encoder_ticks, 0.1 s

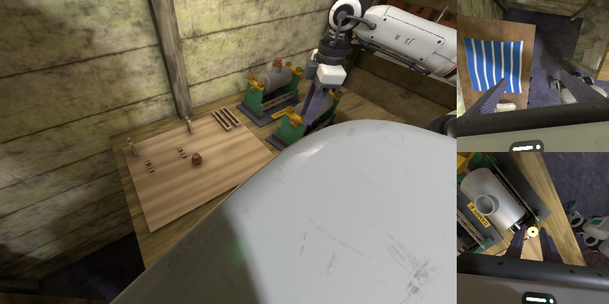R joints 102 109 -92 113 -90 100 146, 265 -538 164, 0 1 -100, -62 78 0, 33. L joints -34 128 38 86 121 -90 19, 466 398 295, 0 0 -100, 0 -100 0, 128. Torso joints 384. Base. Head -46 50. Camera 123 -55 528, 45 -46 -77, -72 -70 0
3206,3290,1001,3335,1028,3185,3705,33,1656,3503,2484,3025,3419,1027,2263,128,384,0,0,2048,1525,2618

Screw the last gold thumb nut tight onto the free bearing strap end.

3213,3289,995,3334,1026,3187,3399,33,1656,3503,2484,3025,3419,1027,2263,128,384,0,0,2048,1525,2618
